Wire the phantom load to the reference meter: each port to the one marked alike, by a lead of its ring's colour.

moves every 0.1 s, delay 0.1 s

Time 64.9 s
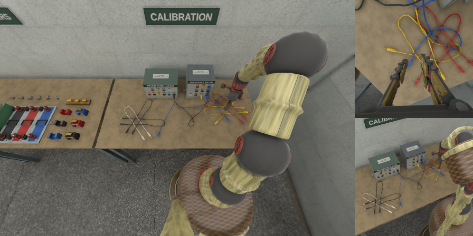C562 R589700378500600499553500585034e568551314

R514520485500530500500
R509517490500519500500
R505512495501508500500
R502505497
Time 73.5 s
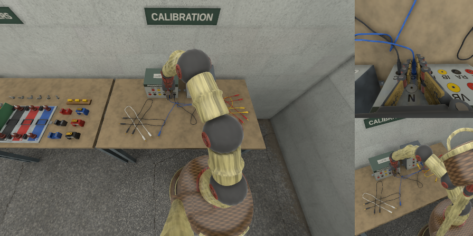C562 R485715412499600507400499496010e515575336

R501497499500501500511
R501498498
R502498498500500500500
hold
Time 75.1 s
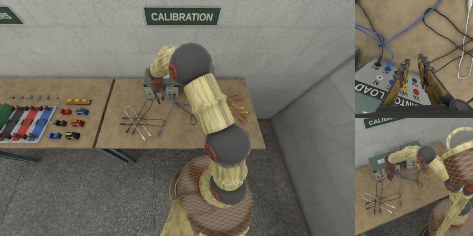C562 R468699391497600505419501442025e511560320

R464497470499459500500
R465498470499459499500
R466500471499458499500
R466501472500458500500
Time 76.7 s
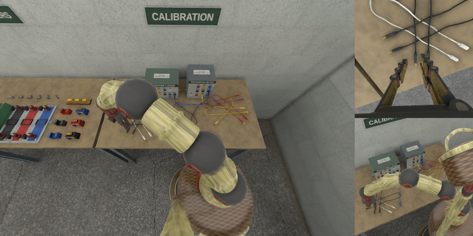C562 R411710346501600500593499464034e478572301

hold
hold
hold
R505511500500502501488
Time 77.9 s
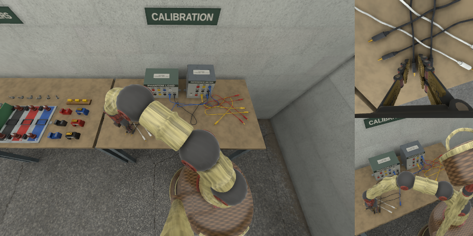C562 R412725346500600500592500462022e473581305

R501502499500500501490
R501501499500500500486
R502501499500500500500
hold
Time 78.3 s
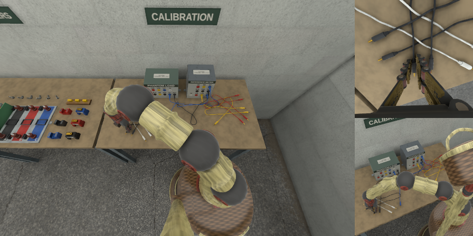C562 R412726346500600500592500461011e473581305

hold
hold
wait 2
R502491500500501500500
R504479501500504500500
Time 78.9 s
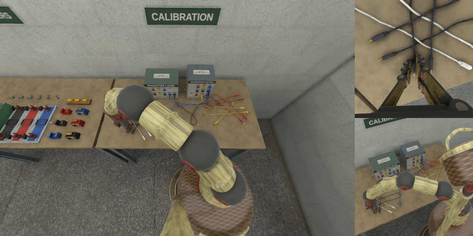C562 R412726346500600500592500461010e473581305

R512465509500515501500
R523460517499527501500
R530464524499535501500
R533473527499538500500
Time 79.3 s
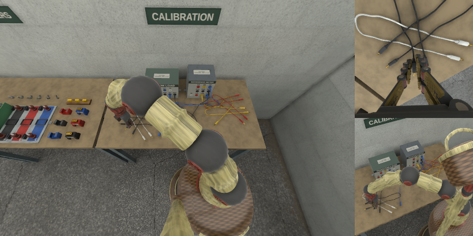C562 R418712351498600499578501437010e480572305

R533481528499539500500
R533484527499539500500
R533486526499540500500
R533488526500540500500
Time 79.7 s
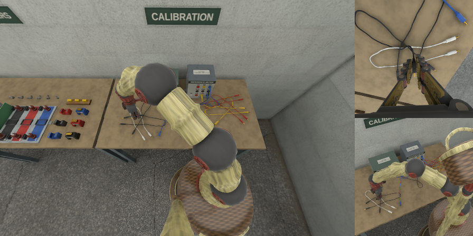C562 R433704364497600499523499403010e492565309

R533490526501540501500
R532492527501541501500
R532493527500541501500
R533494527500541500500
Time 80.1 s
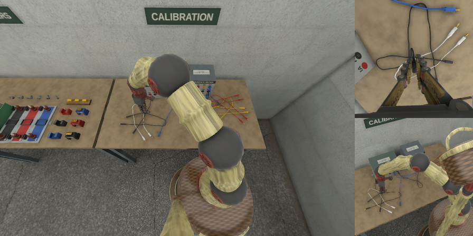C562 R446701376495600501463499407010e500563314

R534495527501541500500
R534497528501540500500
R535499529501540501500
R536501530501539500500
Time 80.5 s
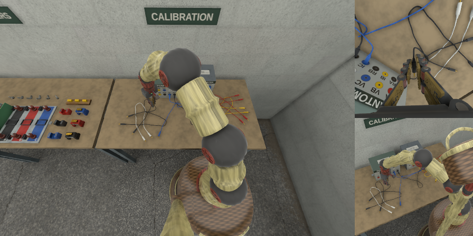C562 R459701387496600504421499438010e505562317

R538506531502538500500
R536512531502535500500
R527522523501527500500
R516530514501517499500
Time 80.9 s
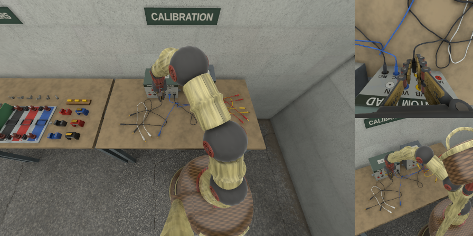C562 R474707401499600506400499491010e511568326

R506526506501508499500
R501516501
R501506499
hold
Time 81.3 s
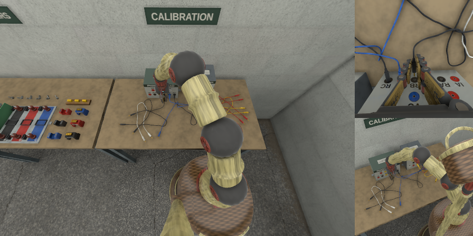C562 R476715403500600507400500498010e510573329

hold
hold
R500498504
R500498508
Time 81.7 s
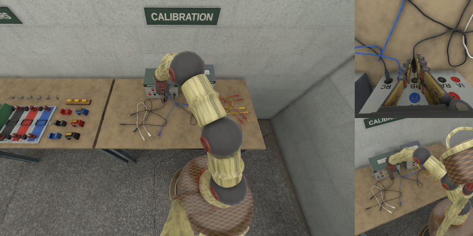C562 R476715403500600507400500498010e510574330

R501498509
R501498507501499501500
R501497506
R501497505501500500500
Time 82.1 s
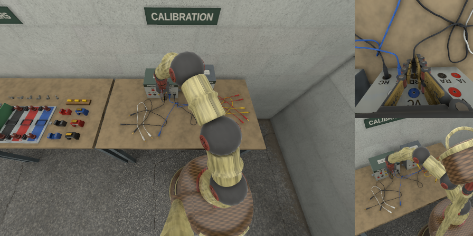C562 R475715407499600508400499497010e510575331

hold
hold
hold
R500497504
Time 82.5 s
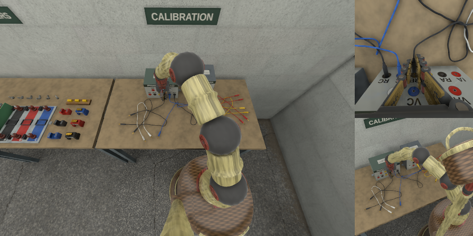C562 R476715408500600508400500497010e510576332

R500497507
R500496509502500501500
R500495510503500501500
R500494511
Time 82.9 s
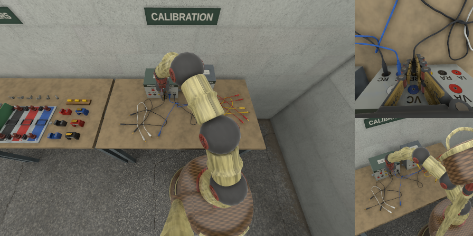C562 R475715410499600508400499497010e510577334

R499494513503500501500
R499494511
hold
hold
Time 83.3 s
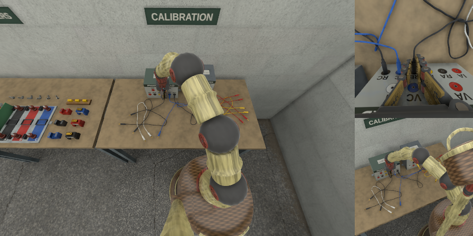C562 R475715412499600508400499497010e510578335

R500496504502500500500
R500498499500500500511
R501498498
hold
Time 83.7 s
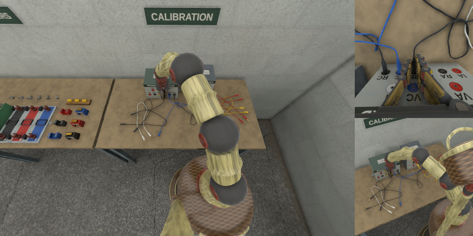C562 R475715411499600507400499497010e510578334

R501498498
hold
hold
R501496498
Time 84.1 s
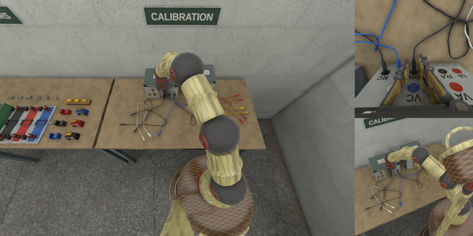C562 R475715410499600507400499497021e510577333

R501489497
R501479494500499500500
R500469484500491500500
R499466473500481500500
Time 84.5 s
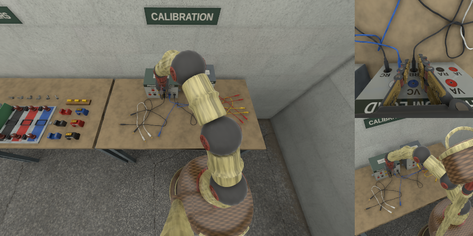C562 R475708407499600508400499492021e512571329

R498473465499471499500
R497484462499464499513
R497493463498461499500
R497496465498460499500
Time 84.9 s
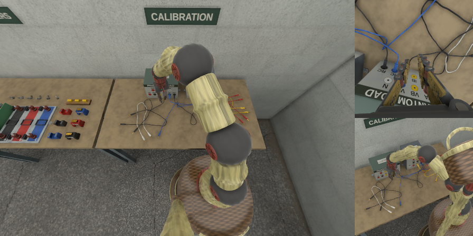C562 R474701395497600507412500452021e513562322

R497498466498459499500
R498499467499459499500
R497498468499459499500
R497499468499459499500
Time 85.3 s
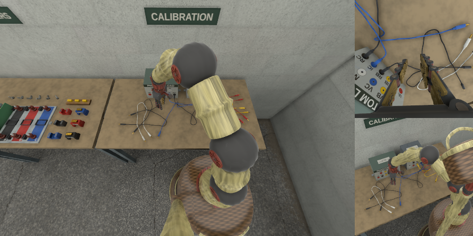C562 R472700380496600503455500411034e513557315

R498501469499459499500
R498502469500459499500
R497502469500459499500
R497502468500459499500
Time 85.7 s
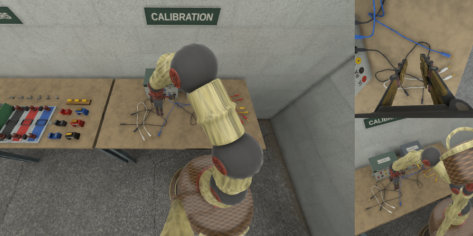C562 R471701367497600500514500401034e512554309

R497503468500459499500
R497504467500459499500
R497507465500460499500
R496508465501461500500
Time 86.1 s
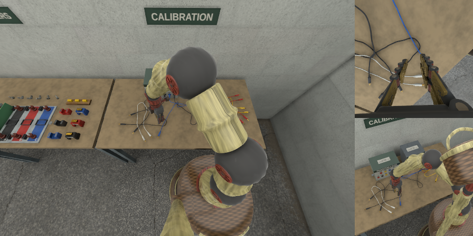C562 R469704354499600499568500427034e510552304

R497510466501465500500
R498511470501472500500
R499511480500483500500
R500510489499492500500
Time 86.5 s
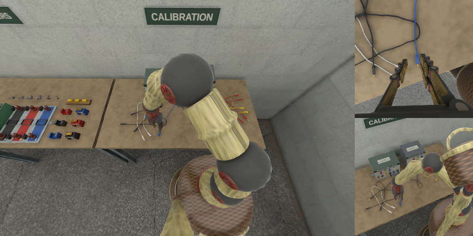C562 R468709341500600501594501466034e508552299

R501506495
R501501498500500500500
hold
hold
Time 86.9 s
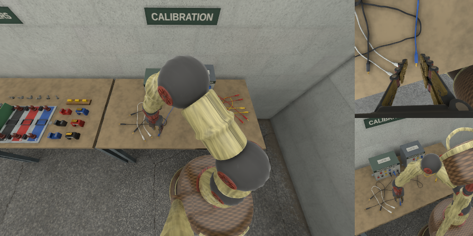C562 R468711339500600500595500470034e506553298

R504511500500501500487
R507524501
R507530501
R504526501
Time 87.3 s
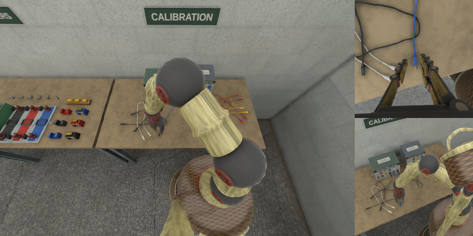C562 R469718340500600500595500469034e504556302

R502518499
R501511498
R501504498
hold
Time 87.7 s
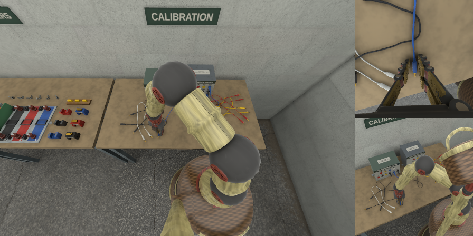C562 R470726340500600500595500469021e501562306

R501501499500500501490
R501501499500500500490
R501501498500500500479
hold
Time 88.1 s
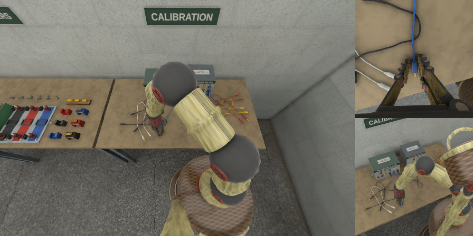C562 R470726340500600500595500469021e501562306

hold
R501501499
hold
hold
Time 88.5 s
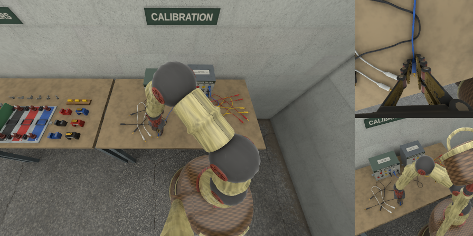C562 R470726340500600500595500469011e501563306

hold
hold
R501500499
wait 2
R501490499500502500500
R501478501500506500500
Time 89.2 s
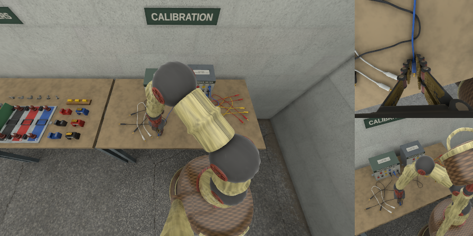C562 R470726340500600500595500469010e501563306

R502465508500518501500
R504459514500532500500
R505461521500540500500
R504468527500542500500
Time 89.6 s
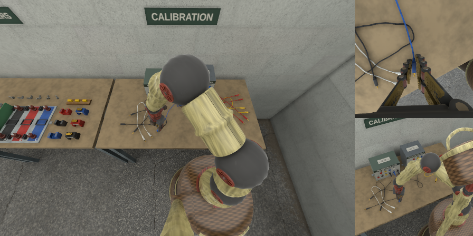C562 R471712344499600500579501439010e507555302

R504475530499543500500
R505480531499543499500
R505482531500543499500
R505484530501543500500
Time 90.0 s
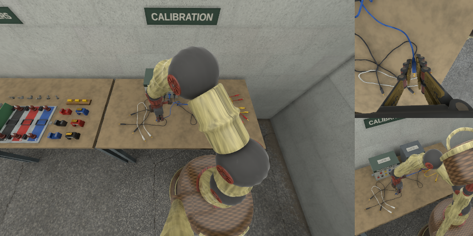C562 R472702357500600499527499404010e511552303

R505487530501544500500
R505489531500544500500
R505490533500543500500
R505492533500543500500
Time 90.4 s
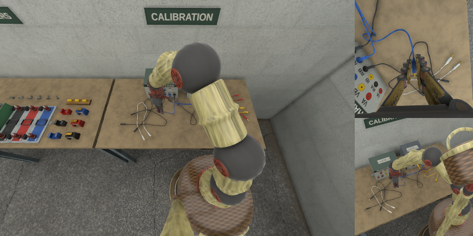C562 R473697371500600499464499407010e513553308

R505494534501544500500
R504495536501544500500
R505499537501543500500
R505501539501541500500
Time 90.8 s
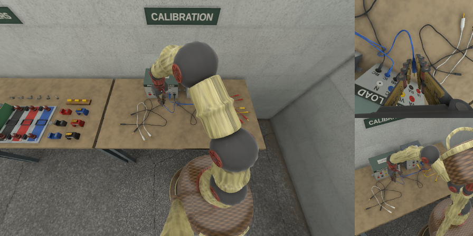C562 R475695388500600500411500454010e513558318

R505506537501536500500
R504509532501530501500
R503510522501519501500
R503508512501509500500
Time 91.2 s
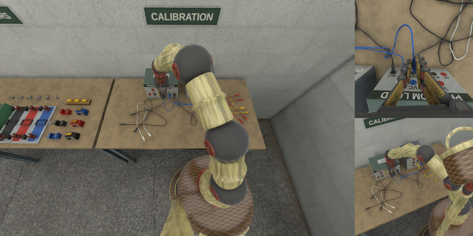C562 R476699401500600500400500494010e513565324

R501504504
hold
R501498498
hold
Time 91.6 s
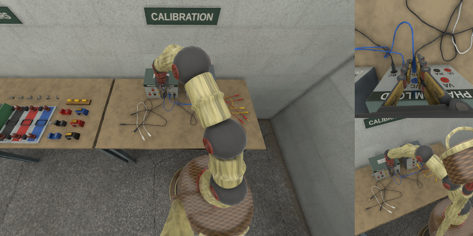C562 R476701403500600500400500499010e513568327

hold
hold
R500498504
R500498508
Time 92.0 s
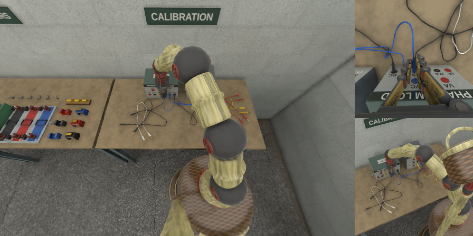C562 R476701404500600500400500498010e513568328

R501498509
R501498508
R501498506
R501497505501500501500
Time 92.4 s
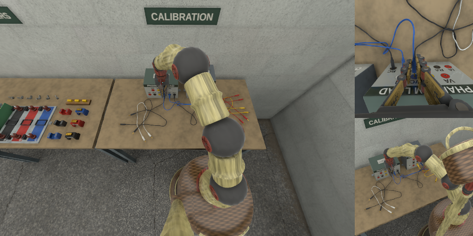C562 R476701407500600500400500498010e512570330

R502497504
hold
hold
R501497503
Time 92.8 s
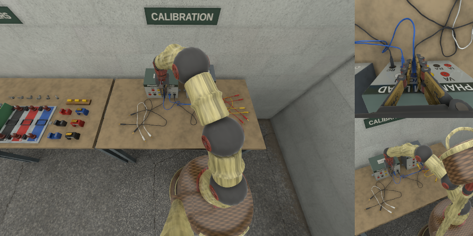C562 R476701408499600500400499498010e513571330

R501497506
R501496508502500500500
R501496509503500500500
R501495510
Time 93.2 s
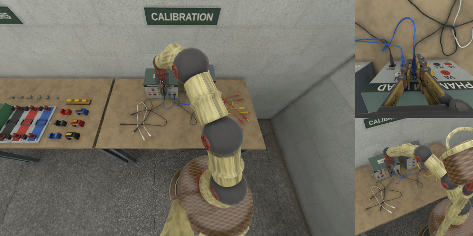C562 R476701410499600500400499498010e513571331

R501494511503500501500
R501494509
R501495509
hold
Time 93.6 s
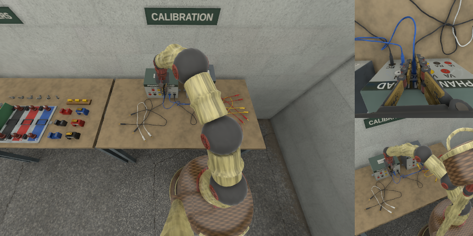C562 R476701412499600500400499498010e513573333

hold
R501496504502500500500
R501498499500500499510
R501498498
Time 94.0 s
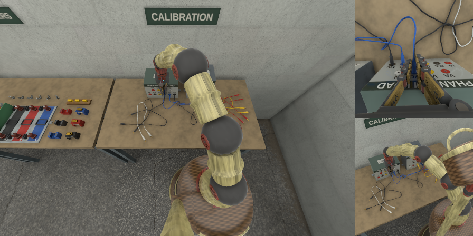C562 R476701412499600500400499498010e513573333

hold
hold
hold
hold
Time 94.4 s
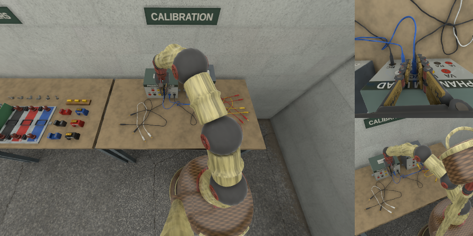C562 R476701411500600500400500498020e512572332

R501496497
R501489494
R499481489500498500500
R490477477500486500500
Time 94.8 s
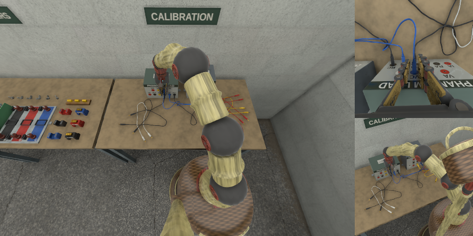C562 R475697408500600500400500497021e513569329

R481480465500473500514
R474487460500465500500
R472494462499462500500
R473500465499460500500
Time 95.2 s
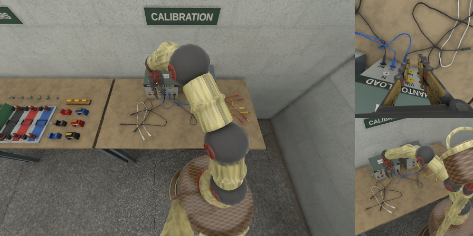C562 R465692394500600501412500452023e509561320

R474502467500460500500
R475503468500460500500
R475503468499459500500
R476504469499459500500
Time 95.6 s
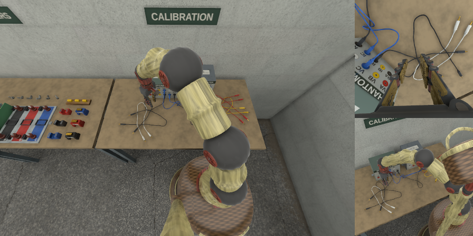C562 R456694382500600501449501414035e505560314

R476505470500459501500
R475506470500459501500
R475507469500459500500
R475509469500460500500
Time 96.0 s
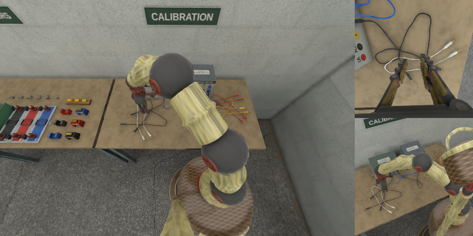C562 R445697369500600500507500400035e500560309

R474510469499460500500
R473512468499460500500
R472514467500462501500
R475516469500467501500
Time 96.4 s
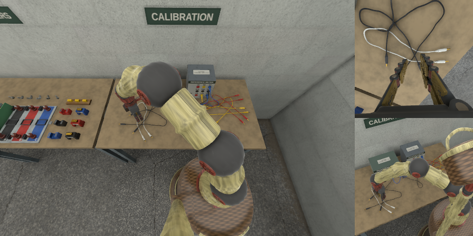C562 R433702356501600500562500422035e492562305

R479516473500474501500
R487515482500484501500
R493511491500493501500
R498504497
